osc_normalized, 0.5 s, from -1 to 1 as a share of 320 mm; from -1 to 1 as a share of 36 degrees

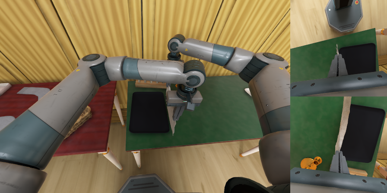R 657 -209 182, 0 0 -100, 9 100 0, 2. L 406 -185 183, 0 0 -100, 9 100 0, 2. Base. Camera 135 -10 640, 68 -6 -73, -9 -100 0

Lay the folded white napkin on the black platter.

[0.145, 0.168, -0.157, 0.004, -0.007, 0.015, 1.00, 0.141, 0.160, -0.159, 0.002, -0.002, 0.014, 1.00, 0.000, 0.000, 0.000]
